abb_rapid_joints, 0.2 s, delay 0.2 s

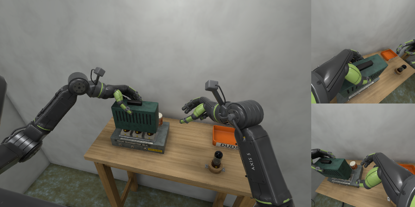R joints 38 47 -9 111 -106 76 -126, 510 -209 1057, 6 74 -66, 100 -8 0, 50, tips 15 15 124, 24 79 126, 6 79 125, -10 40 66, -21 39 60. L joints 57 22 -36 99 61 -74 55, 541 -5 1044, -12 -69 -72, -98 19 -1, 60, tips 16 -10 125, 20 -86 125, 4 -84 125, -13 -82 122, -27 -86 110. Torso joints 386. Base. Camera 32 -229 1443, 79 21 -58, 24 -97 -3
T_ROB_R: MoveAbsJ [38.3,46.9,-9.1,111.3,-106.1,75.6,-126.0], vmax, fine, tool0;
T_ROB_R: g_MoveTo 49.6;
T_ROB_R: Set_thumb [15.0,14.7,124.4];
T_ROB_R: Set_index [23.9,79.1,125.6];
T_ROB_R: Set_middle [6.0,79.5,125.4];
T_ROB_R: Set_ring [-9.8,40.1,66.5];
T_ROB_R: Set_little [-21.0,38.7,59.8];
T_ROB_L: MoveAbsJ [57.5,22.3,-36.1,98.9,61.0,-73.6,55.3], vmax, fine, tool0;
T_ROB_L: g_MoveTo 60.0;
T_ROB_L: Set_thumb [16.1,-10.4,124.9];
T_ROB_L: Set_index [19.9,-86.4,125.0];
T_ROB_L: Set_middle [3.7,-84.3,125.4];
T_ROB_L: Set_ring [-12.5,-81.6,121.9];
T_ROB_L: Set_little [-27.2,-85.7,110.2];
Set_torso [385.9];
Set_base [0.0,0.0,0.0];

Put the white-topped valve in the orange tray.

T_ROB_R: MoveAbsJ [38.3,46.9,-9.1,111.4,-106.2,75.6,-125.9], vmax, fine, tool0;
T_ROB_R: Set_thumb [15.2,14.7,124.5];
T_ROB_R: Set_index [23.9,79.3,125.6];
T_ROB_R: Set_middle [6.0,79.6,125.5];
T_ROB_R: Set_ring [-9.9,40.1,66.6];
T_ROB_R: Set_little [-20.7,38.6,59.8];
T_ROB_L: MoveAbsJ [66.0,23.7,-32.1,99.3,65.5,-81.8,59.4], vmax, fine, tool0;
T_ROB_L: g_MoveTo 45.4;
T_ROB_L: Set_thumb [22.4,-74.3,93.9];
T_ROB_L: Set_index [19.9,-45.4,115.1];
T_ROB_L: Set_middle [4.7,-62.2,120.1];
T_ROB_L: Set_ring [-12.1,-72.8,120.8];
T_ROB_L: Set_little [-27.4,-87.2,110.4];
Set_base [0.1,0.0,0.0];
